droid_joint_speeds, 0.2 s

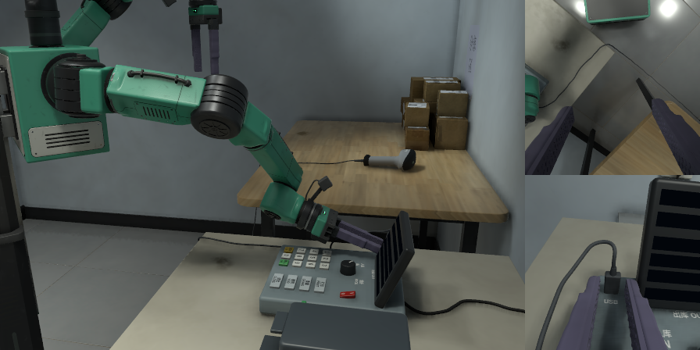R joints 85 44 -130 75 -165 64 128, 579 -445 65, 65 -67 -36, -71 -70 0, 25. L joints 136 7 -94 83 135 -98 77, 388 -54 422, 0 0 -100, 0 100 0, 80. Torso joints 742. Camera -109 -1101 513, 50 81 -30, 85 -53 -2

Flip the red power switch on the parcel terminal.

[0.58, 0.44, -0.23, 0.99, 0.13, 0.35, -0.10, 0.69, 0.00, -0.01, 0.00, -0.01, 0.00, 0.00, 0.00, 0.00, 0.000]
